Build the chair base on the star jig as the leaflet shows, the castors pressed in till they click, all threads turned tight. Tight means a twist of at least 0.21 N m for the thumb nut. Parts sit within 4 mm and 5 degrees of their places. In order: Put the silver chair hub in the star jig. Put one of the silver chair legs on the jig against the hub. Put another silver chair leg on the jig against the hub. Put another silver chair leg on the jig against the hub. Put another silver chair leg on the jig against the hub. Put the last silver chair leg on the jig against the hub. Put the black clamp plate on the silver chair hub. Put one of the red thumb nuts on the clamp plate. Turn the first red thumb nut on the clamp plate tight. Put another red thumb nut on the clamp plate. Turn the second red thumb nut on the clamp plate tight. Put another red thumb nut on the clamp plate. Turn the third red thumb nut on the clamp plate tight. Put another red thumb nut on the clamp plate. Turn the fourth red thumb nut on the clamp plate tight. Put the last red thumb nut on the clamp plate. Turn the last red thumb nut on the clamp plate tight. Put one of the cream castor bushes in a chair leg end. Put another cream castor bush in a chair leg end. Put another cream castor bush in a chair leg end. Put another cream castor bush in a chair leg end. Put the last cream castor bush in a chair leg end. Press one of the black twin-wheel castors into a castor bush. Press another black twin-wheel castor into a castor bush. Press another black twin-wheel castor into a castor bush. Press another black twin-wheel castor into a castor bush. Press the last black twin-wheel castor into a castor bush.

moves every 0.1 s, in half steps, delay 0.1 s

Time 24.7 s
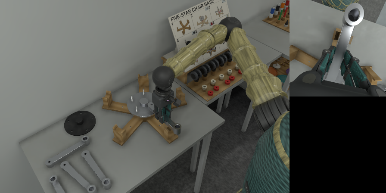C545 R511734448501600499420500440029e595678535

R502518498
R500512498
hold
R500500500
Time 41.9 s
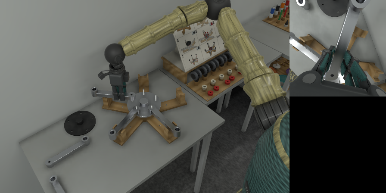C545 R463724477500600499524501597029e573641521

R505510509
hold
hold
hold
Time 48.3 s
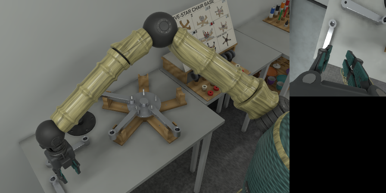C545 R418724370501600500577499564044e505621439

R472554430498510502500
R481568457498506502500
R490570479
R497560492e481530492
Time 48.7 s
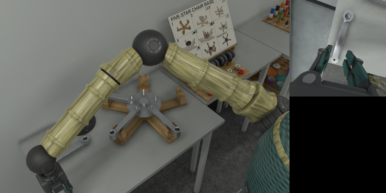C545 R414736359500600500580500560044e499626429

R498542498e486524498
R500522502e494512501
R502508502500502500500
hold
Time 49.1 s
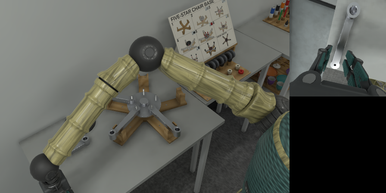C545 R414744359500600500580500560044e496631428

R500498500500500500500
R500502500
R502516500500498500500
R504534502
R504542502500498500500
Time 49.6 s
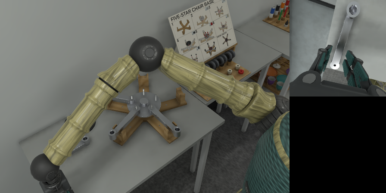C545 R414745359500600500580500560044e496632428

R502540502
R502536500e490520501
R500530498e492520503
R500516500
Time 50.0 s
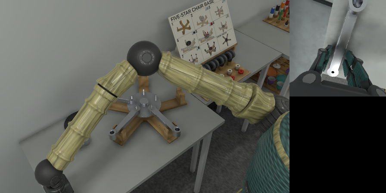C545 R414754359500600500579500561044e494636427

hold
R502498500500500500476
hold
hold
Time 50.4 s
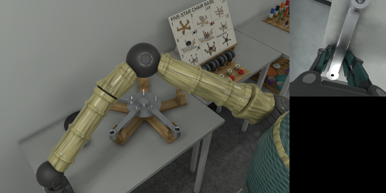C545 R414756359500600500579500561043e493637427

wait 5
R500502500
hold
hold
R502478500
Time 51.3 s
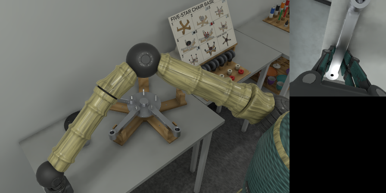C545 R414756359500600500579500561029e493637427

R502452500
R500424498e519464508
R502408500e523458511
R511398513500506500500e534446520
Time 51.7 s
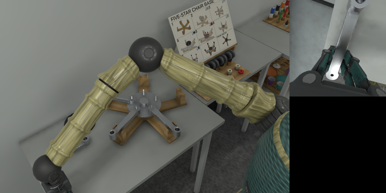C545 R415744359500600500579500561029e496632428

R521394529500512500500e545436531
R540414555500522500500e553434549
R559444578500532500500e561436564
R568474593500538498500e564446570
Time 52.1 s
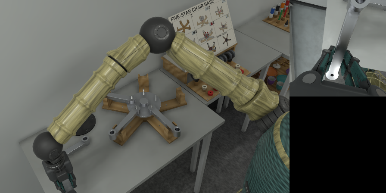C545 R423724371499600499588501547029e509616440

R571492597502540498500e563454566
R573498599502540498500e565456566
R573498599500540498500e569458563
R573498599500542498500e572462559
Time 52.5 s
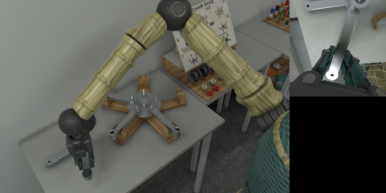C545 R436723389500600499597501522029e519608451

R573500599502542498500e572466557
R571498599502540500500e574468555
R573498599502540500500e576470551
R575498599502542498500e579472548
